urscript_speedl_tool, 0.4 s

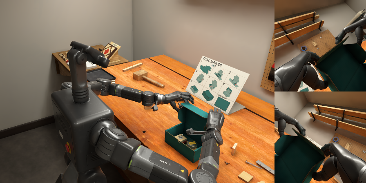R 377 737 1081, 25 64 72, 21 -77 61, 70, tips 14 4 124, 21 90 125, 4 90 126, -13 90 121, -28 91 109. L 275 737 1225, 77 64 1, -64 77 -1, 70, tips 14 -4 124, 21 -90 126, 4 -90 125, -12 -90 122, -27 -89 109. Base. Camera 934, 0 46 89, 100 0 0

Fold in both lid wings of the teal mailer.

speedl(in_tool([0.005, -0.013, -0.001, 0.01, 0.02, -0.02]), a=5) # right
rq_move(67) # right
set_thumb([0.001, -0.004, 0.002]) # right
set_index([0.000, 0.000, 0.000]) # right
set_middle([0.000, 0.000, 0.000]) # right
set_ring([0.000, 0.000, 0.000]) # right
set_little([0.000, 0.000, 0.000]) # right
speedl(in_tool([0.011, 0.015, -0.004, -0.01, -0.02, -0.01]), a=5) # left
rq_move(66) # left
set_thumb([0.003, 0.003, 0.002]) # left
set_index([0.000, 0.000, 0.000]) # left
set_middle([0.000, 0.000, 0.000]) # left
set_ring([0.000, 0.000, 0.000]) # left
set_little([0.000, 0.000, 0.000]) # left
set_base([0.000, 0.000, 0.000])
